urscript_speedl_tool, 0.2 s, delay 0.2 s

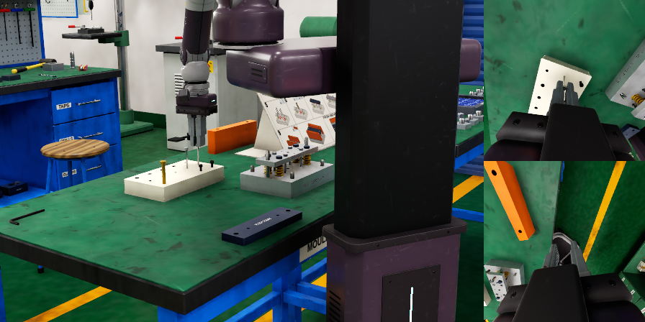R 491 308 1796, -1 100 0, 96 1 -27, 26. L -121 388 1747, 0 100 0, 90 0 -44, 8. Base. Camera 487, 0 25 97, 100 2 0

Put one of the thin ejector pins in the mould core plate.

speedl(in_tool([0.000, 0.000, 0.000, 0.00, 0.00, 0.00]), a=5) # right
rq_move(185) # right
speedl(in_tool([-0.001, 0.002, -0.091, 0.00, 0.00, 0.00]), a=5) # left
rq_move(255) # left
set_base([0.000, 0.000, 0.00])
